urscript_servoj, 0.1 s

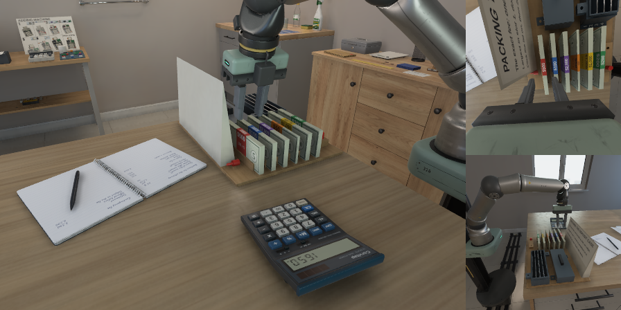R joints -140 -47 -117 71 -53 88 109, 637 -126 132, 0 -21 -98, -100 1 -1, 35. Torso joints 463. Base. Camera 913 376 350, -37 -79 -49, -90 44 -1
servoj([-2.4391, -0.8279, -2.0478, 1.2375, -0.9203, 1.5341, 1.8975])
rq_move(175)
set_torso([0.463])
set_base([0.000, 0.000, 0.0000])

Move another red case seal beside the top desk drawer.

servoj([-2.5905, -0.8727, -2.1394, 1.1195, -1.0548, 1.5973, 1.8803])
set_base([0.000, 0.000, -0.0001])
